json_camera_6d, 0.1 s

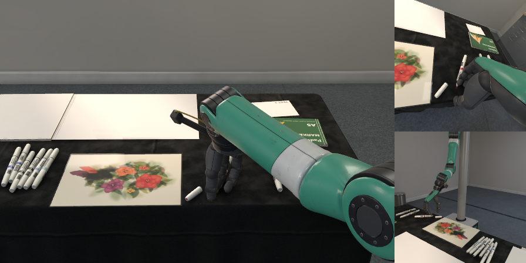R 47 129 997, -17 90 40, 46 -29 84, 37, tips 21 28 153, 30 83 153, 6 89 155. Camera 1388, 0 -86 -51
{"arm": {"position": [0.047, 0.129, 0.997], "rotation": [-0.872, -0.330, 0.361, 0.457, -0.286, 0.842], "gripper": 0.037, "thumb": [0.021, 0.028, 0.153], "index": [0.030, 0.083, 0.153], "middle": [0.006, 0.089, 0.155]}}

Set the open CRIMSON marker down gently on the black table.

{"arm": {"position": [0.048, 0.131, 0.997], "rotation": [-0.872, -0.327, 0.365, 0.458, -0.279, 0.844], "gripper": 0.043, "thumb": [0.021, 0.028, 0.153], "index": [0.031, 0.096, 0.156], "middle": [0.007, 0.089, 0.155]}}
